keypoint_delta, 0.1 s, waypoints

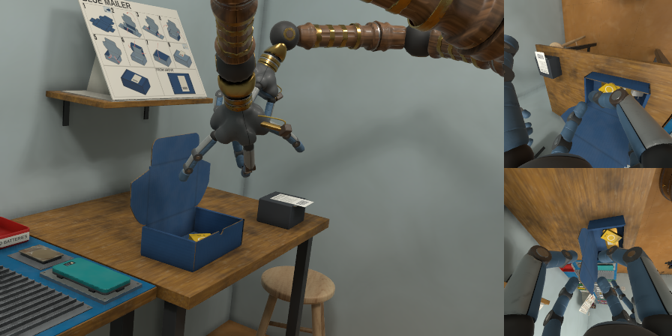R -27 203 1455, -40 88 -26, 13 -22 -97, 60, tips 0 -40 179, 39 0 179, 0 40 179, -40 0 179. L 9 266 1225, 14 85 51, 35 43 -83, 10, tips 0 15 179, 140 0 161, 0 -15 179, -141 0 161. Base. Camera 1309, 2 21 98, 99 -11 0

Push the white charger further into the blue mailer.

R500500499499501506500500497t500500499i500500500m500500500r500500500 L489518527509490515499498502t500500499i501500500m500501501r501500500 B500500500
